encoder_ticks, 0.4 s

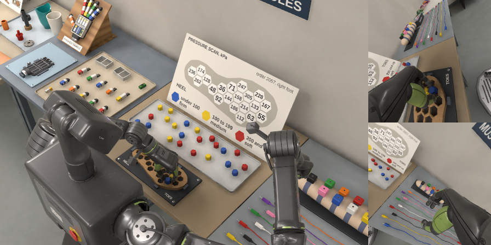R joints 108 72 -78 111 -91 94 -140, 424 -332 359, -18 3 -98, 98 -2 -18, 38, tips 15 21 124, 24 73 125, 6 73 125, -10 40 66, -21 39 59. L joints 42 50 -68 121 54 -53 5, 367 93 40, -1 0 -100, -48 88 0, 10, tips 16 -29 125, 15 -65 126, 6 -44 69, -10 -41 61, -21 -41 55. Torso joints 467. Base. Camera -285 -708 1373, 48 51 -71, 70 -71 -4
3273,2872,1161,3313,1016,3117,460,38,15,21,124,24,73,125,6,73,125,-10,40,66,-21,39,59,2521,2619,1273,3424,2659,1444,2100,10,16,-29,125,15,-65,126,6,-44,69,-10,-41,61,-21,-41,55,467,0,0,2048

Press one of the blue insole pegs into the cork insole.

3273,2872,1161,3313,1016,3117,460,38,15,21,124,23,74,125,6,73,125,-10,40,65,-21,39,59,2520,2619,1273,3424,2658,1444,2100,19,15,-23,125,15,-71,125,6,-43,72,-10,-41,65,-22,-39,59,467,0,0,2048
